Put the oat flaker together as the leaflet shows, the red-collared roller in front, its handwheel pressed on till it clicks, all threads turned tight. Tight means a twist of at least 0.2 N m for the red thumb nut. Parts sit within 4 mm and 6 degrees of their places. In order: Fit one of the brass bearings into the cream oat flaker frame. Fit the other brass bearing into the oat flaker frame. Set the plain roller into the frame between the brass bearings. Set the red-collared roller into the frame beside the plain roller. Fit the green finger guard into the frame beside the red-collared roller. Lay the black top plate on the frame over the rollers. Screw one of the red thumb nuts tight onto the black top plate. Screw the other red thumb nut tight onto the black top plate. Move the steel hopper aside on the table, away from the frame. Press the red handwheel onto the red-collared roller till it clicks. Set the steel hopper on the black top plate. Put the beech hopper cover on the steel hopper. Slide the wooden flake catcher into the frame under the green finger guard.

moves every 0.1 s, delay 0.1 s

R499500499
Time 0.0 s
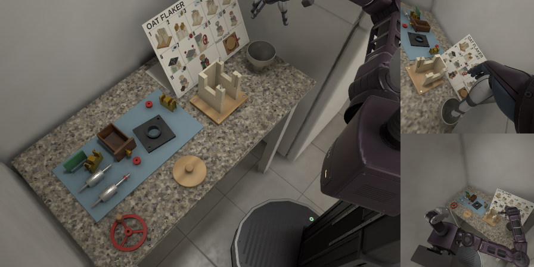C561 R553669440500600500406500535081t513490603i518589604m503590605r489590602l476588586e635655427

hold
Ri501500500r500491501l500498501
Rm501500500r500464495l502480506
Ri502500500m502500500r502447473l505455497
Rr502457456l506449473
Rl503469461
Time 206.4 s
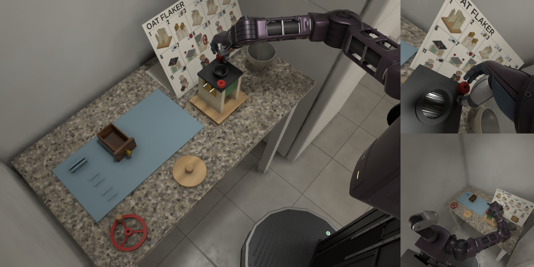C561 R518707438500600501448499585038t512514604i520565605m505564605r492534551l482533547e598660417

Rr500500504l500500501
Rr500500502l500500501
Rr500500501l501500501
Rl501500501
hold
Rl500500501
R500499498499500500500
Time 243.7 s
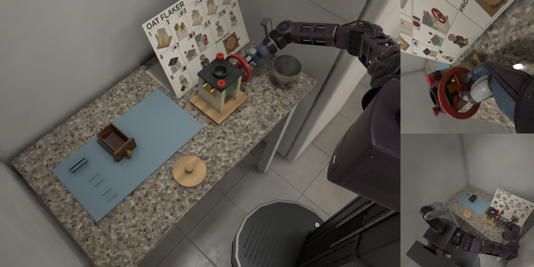C561 R535719437432493427461587528015t511525604i519552605m504553605r491536547l482535543e624676422

R498499497
hold
hold
hold
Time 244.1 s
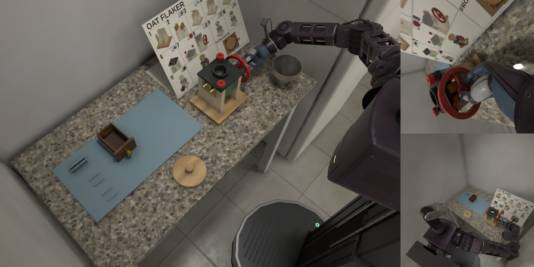C561 R535719437432493427461587528015t511525604i519552605m504553605r491536547l482535543e623675423

hold
Rt503515496i499492498m501492497
Rt500501500i500499500m500499500
Rt500498500i500502500m500502500
Rt500496500i500504500m499504500
Rt501490500i500511500m500510500r500500501l500500501
Ri500512500m501511500r500497503l501498502
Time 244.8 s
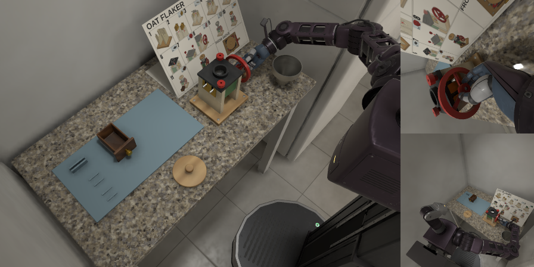C561 R535719437432493427460587528022t511521604i519555606m504557605r491536547l482535543e623675423

Rt501495500i500507500m501506500r500498505l500498504
Rt501499500m501501500r500499503l500499503
Ri500499500r500500502l500500502
Rm501499500r500501503l500501503
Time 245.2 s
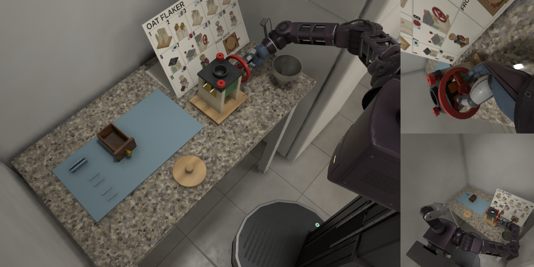C561 R535719437432493427460587528038t512514605i519564606m505565606r491534551l481533546e623675423

hold
Rr500500503l501500501
Rl501500501
hold
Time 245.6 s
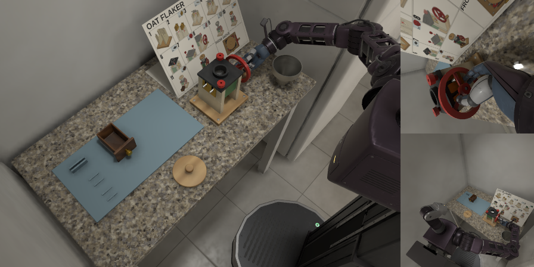C561 R535719437432493427460587528037t512514605i519564606m505564606r492534555l482534549e623675423

Rr500500501l500500501
R505500503r500500501l500499501
R512500512
R518501519
R520502521
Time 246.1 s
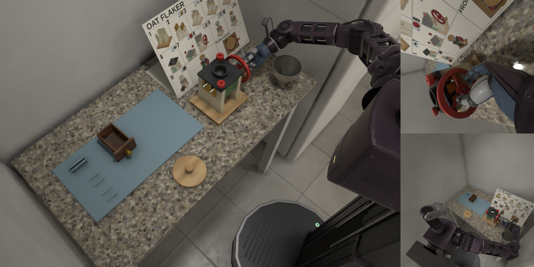C561 R538719440432493427461587528037t512514605i519564606m506564606r492534556l482533550e623675423

R517500518504499499500t500495500i500505500m500505500
R510496511510496497500
R504493505515494495500t500491500i500510500m500509500
R502492502517493494500
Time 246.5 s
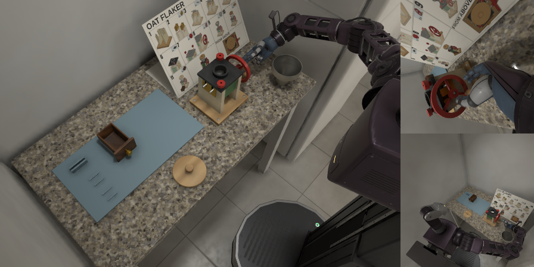C561 R544719447434501424462586534045t512510605i519568606m506568606r492534556l482533550e624672424

R503492503517493495500t501491500i500509500m500509500
R503493503517493495500t501492500i500507500m500507500
R503493502517493495500t500490500i500509500m500510500
R503492502517493494500t500492500i500507500m500508500
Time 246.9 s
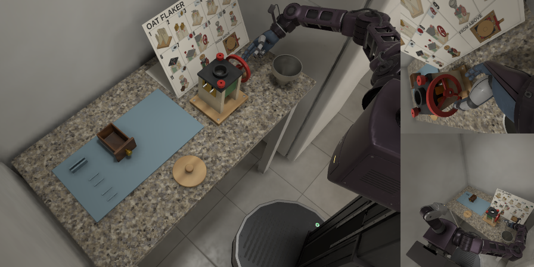C561 R546717448443525422464578551066t513500605i520579606m506579606r492534556l482533550e627666426

R503492502517493494500t500491498i500508498m500510499
R502492502517493495500
R502493502517493495500t500496499
R502493502517493495500
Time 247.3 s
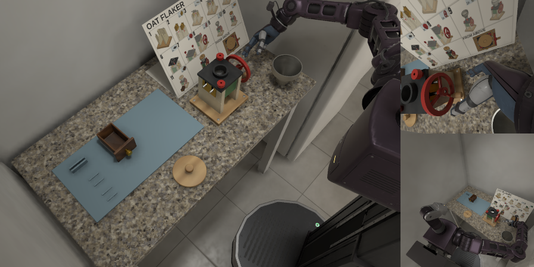C561 R547715450454548425464567565081t513490603i519586605m506589605r492534556l482533550e629660427

R503493502517493495500
R503493501516493495500
R502492501516494495500
R502493501517494495500
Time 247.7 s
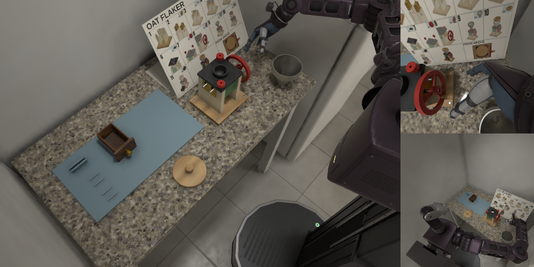C561 R549713451465568435462553576081t512489603i519585605m506590605r492534556l482533550e631656428

R502494501514495496500
hold
hold
hold
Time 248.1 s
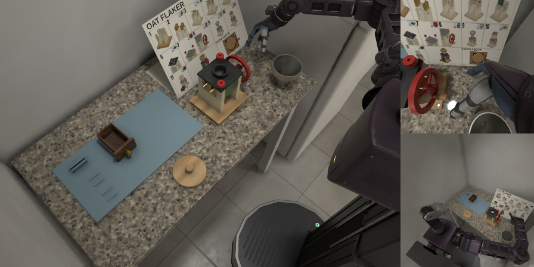C561 R550711452472578444460543581081t512489603i519585605m506590605r492534556l482533550e632654428

B501502497
B505509487
B510519472
R498499497 B516529456
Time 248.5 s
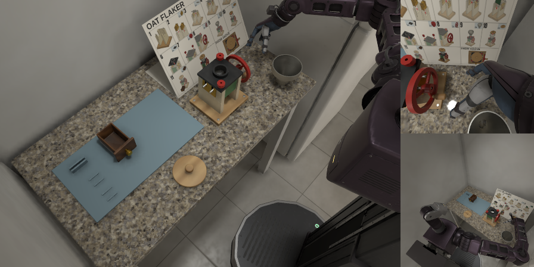C561 R552711453470578445463543582081t512489603i519585605m506590605r492534556l482533550e632654425

B521537444
B525544435
B528548427
B529550424
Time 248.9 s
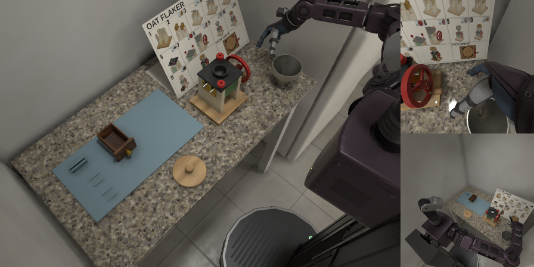C561 R560711449461578452478543588081t512489603i519585605m506590605r492534556l482533550e635654408

B529549424
B528548427
B525543434
B521537443
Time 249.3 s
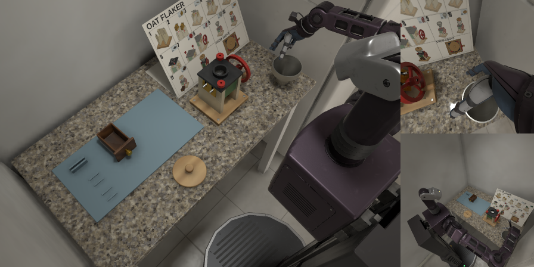C561 R570711445451578461497543590081t512489603i519585605m506590605r492534556l482533550e635654389

B517530454
B511520469
B505510485
hold
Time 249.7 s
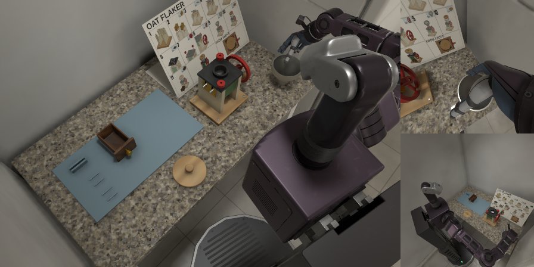C561 R574711442448578466506543590081t512489603i519585605m506590605r492534556l482533550e633654380

hold
hold
hold
hold
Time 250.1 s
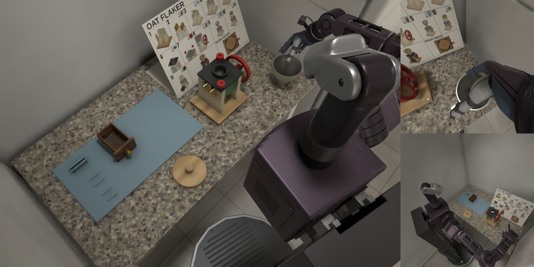C561 R575711442448578466506543590081t512489603i519585605m506590605r492534556l482533550e633654380

hold
hold
R501501499505497495500
R502503500510494489500
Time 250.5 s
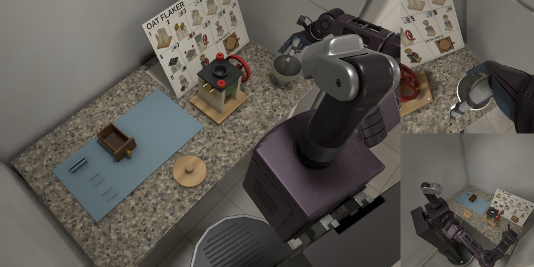C561 R575712442450580467506541591081t512489603i519585605m506590605r492534556l482533550e633654380

R502503500512493486500
R503503499512493486500
R503503499512493487500
R503504500512493487500
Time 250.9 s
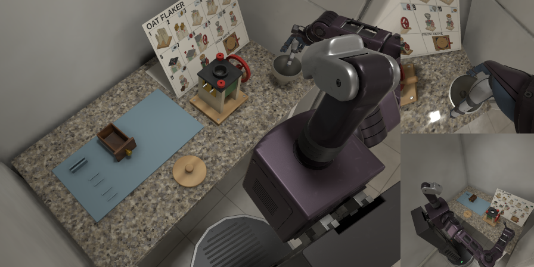C561 R577714443470593478502524597081t512489603i519585605m506590605r492534556l482533550e634653380

R502505500512493486500
R502505499512493486500
R503504499512493486500
R503504499512493488500
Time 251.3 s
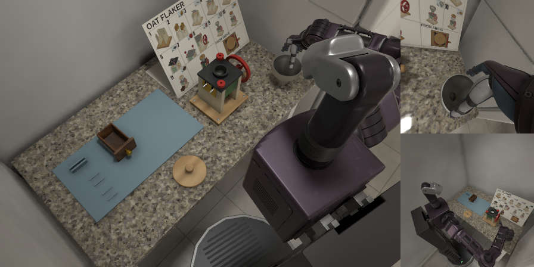C561 R579716444491599492496508600081t512489603i519585605m506590605r492534556l482533550e634654380

R502503499508495491500
R500501499504498495500
hold
R499500499
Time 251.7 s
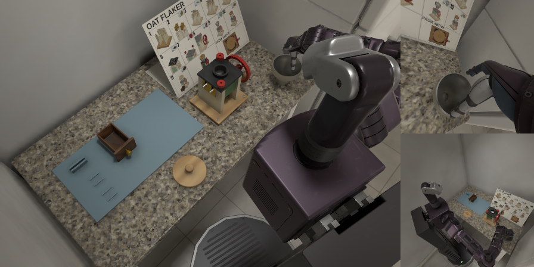C561 R580717444500600500492500600081t512489603i519585605m506590605r492534556l482533550e634655380

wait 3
Rt500498499i500507497m500501500r500500501
Rt500491496i500515493m499507497r499501513l500500504
Rt499485491i499518490m498514492r497521535l499506525
Rt499484488i499522485m498517488r496556537l495534537
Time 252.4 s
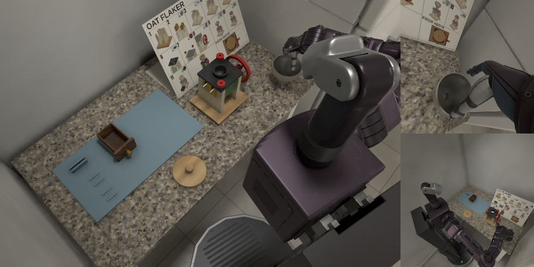C561 R580717444500600499492501600081t513484601i519593603m505594603r491534564l482532553e634655380

Rt499488490i499515489r499569519l490566520
Rt501493493i499510490m499508493l492565495
Rt501497497i500506494l497539481
Rr500512493l501513487
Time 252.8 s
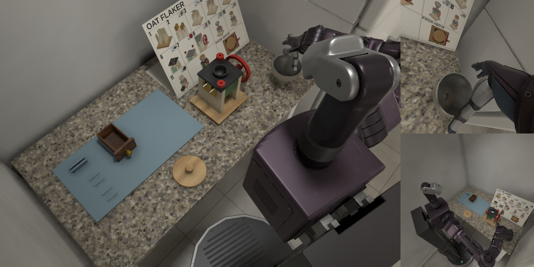C561 R580717444500600499492501600081t512469589i518610592m503610592r489602593l473598578e634655380

R499501499i500499499
R499511499r500505497
R500521499
R500526500
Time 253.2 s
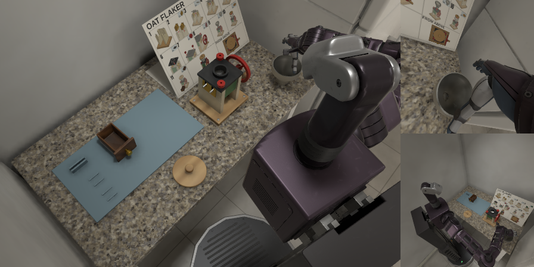C561 R580720444500600499492501600081t513469589i518610590m503611591r489611588l475604571e633657380

R499525499501500500500
R499518499
R499510499
hold
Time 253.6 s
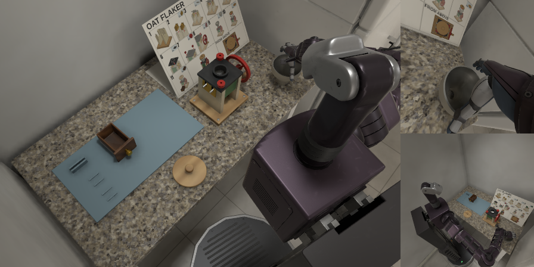C561 R580729444500600500492500600081t513469589i518610590m503611591r489611588l474604571e632661380

R499501499
Rt500503503i500495504m500495504r500495504l502495505
Rt500504504
Rt500504504m500495504r500495504l501495505
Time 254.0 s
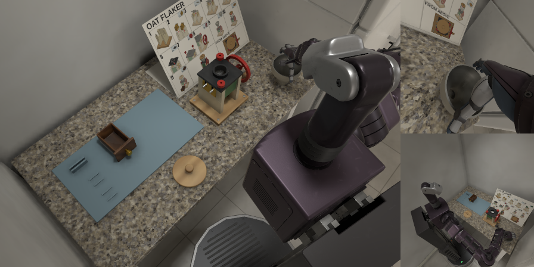C561 R580729444500600500492500600081t513470590i518607592m503608593r490608590l476601575e631661380

Rt500503503i500497503m500495504r500495504l500495504
Rt500502502i500497503m500496504r500495504l500495504
Rt500502502i500497503m500495504r500495504l500490507
Rt500504502i500495504m500495504r500495503l500492505
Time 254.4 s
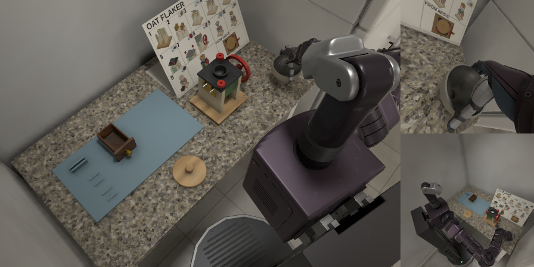C561 R580729444500600500492500600081t513474594i518603595m503603598r490602595l477591583e631661380

Rt500504503i501500500m500494504r500495503
Rt500505503i500501499m500494504r500495503l500496502
Rt500503502i500497502m500498500r500495503l499501500
Rt500509503i500491504m500496500l499507496
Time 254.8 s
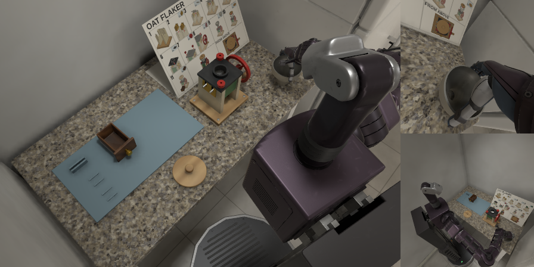C561 R580729444500600500492500600081t513478598i518603596m503598602r490596599l477583588e631661380

Rt500518506i500486506m500492501
Rt500525507i499484506m500489502r500495502
Rt499524506
Rt499526506i499483506m501487503r501495502l500499501
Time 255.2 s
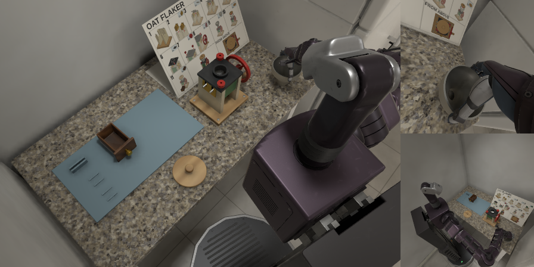C561 R580729444500600500492500600081t514482599i517599598m503597601r489595600l476590584e631661380

Rt498526506
Rr501495502
R499500500
R499495500
R499488500
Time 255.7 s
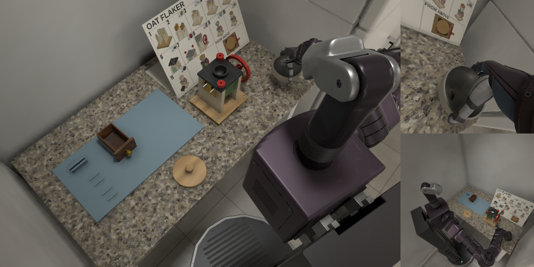C561 R580729444500600500492500600081t513482599i518599598m503597601r489595600l476589585e632661380

R499475500
R500467499t498525506r501494502
R499472498
R499484499
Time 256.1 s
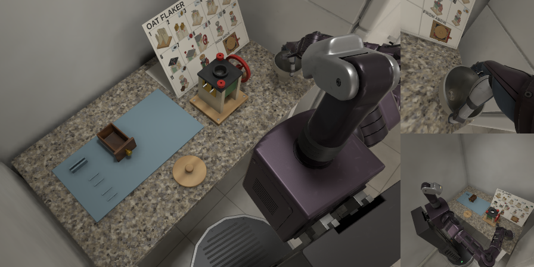C561 R580719444500600500492500600081t513481599i518598599m503597601r489595600l476589585e634656380

R499494500
hold
hold
hold
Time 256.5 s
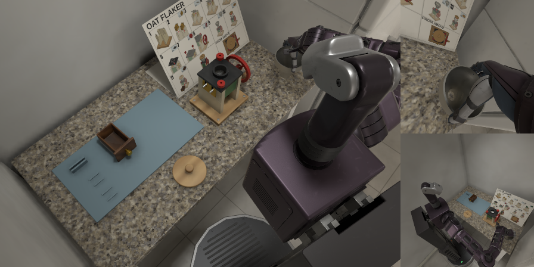C561 R580717444500600500492500600081t513481599i518598599m503597601r490595600l476589585e634655380

R497480498500492500500
R495461497500485500500
R491452495500482500500
R485454493500481500500
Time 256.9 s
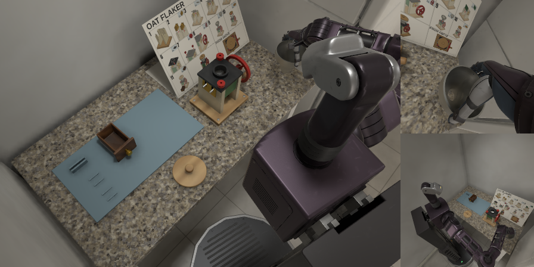C561 R578705443500600500475500597081t513481599i518598599m503597601r490595600l476589585e636649378

R479456492500481500500
R473460491500481501500
R468466489500482501500
R464470487500481501500
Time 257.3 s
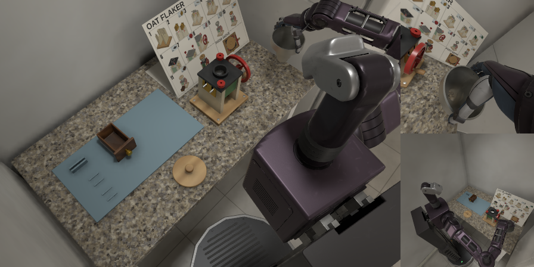C561 R568688440499600500450500587081t513481599i518598599m503597601r490595600l476589585e635648380

R462475486500481500500t498524506i500484506m500487503r501494502
R459479485500482500500e481507517
R457483484500482500500
R456486484500482500500
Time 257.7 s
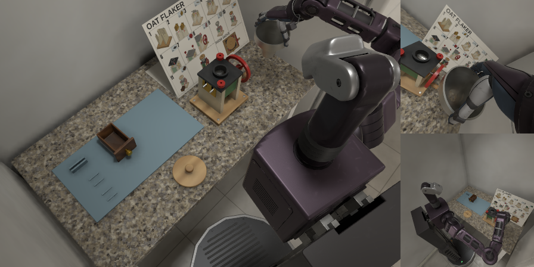C561 R552679434499600500429500570081t513481599i518598599m503597602r490594600l476589585e626651388

R456491483500482501500e471506519
R456495483500482501500e473501517
R455498483500481501500e471497517
R455501483500481501500e469499516
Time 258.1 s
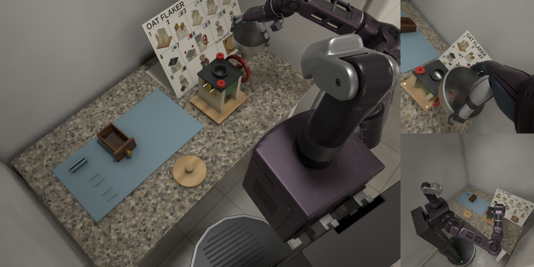C561 R533677428499600499413499549081t513481599i518598599m503597602r490594600l476589585e614653395

R456507483500482500500
R460512484500483500500
R473512489500488501500
R488509494500493501500t499523506i499484505r501494502
